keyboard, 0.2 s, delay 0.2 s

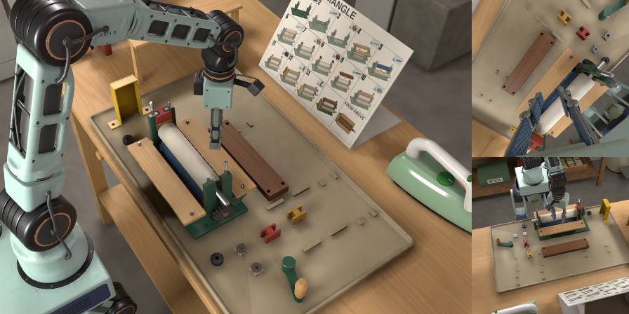R -44 927 889, -6 100 0, -3 0 -100, 38. Base. Camera 1112, 0 75 66, 100 0 0

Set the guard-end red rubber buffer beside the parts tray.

> a31 r15 w20 q8 l1
